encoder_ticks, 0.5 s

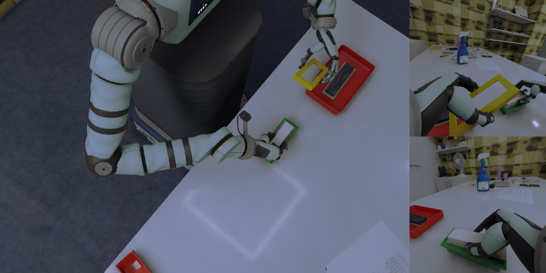R joints 14 45 -43 115 36 -37 83, 396 -84 51, -2 73 -68, 100 1 -2, 13, tips 13 21 104, 12 56 105, 6 38 54. L joints 3 47 -30 132 44 -45 83, 356 98 129, 0 -79 -61, -100 0 0, 53, tips 13 -7 104, 17 -73 105, 4 -73 105. Torso joints 266. Base. Camera 460 -493 1243, -18 23 -96, 77 64 1
2208,2558,1560,3357,2462,1631,2996,13,13,21,104,12,56,105,6,38,54,2085,2585,1706,3553,2551,1539,2988,53,13,-7,104,17,-73,105,4,-73,105,266,0,0,2048

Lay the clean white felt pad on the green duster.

2205,2547,1556,3343,2456,1658,2986,0,13,26,103,13,50,104,6,38,55,2085,2585,1706,3553,2551,1539,2988,38,13,-20,103,17,-65,105,3,-67,104,266,0,0,2048
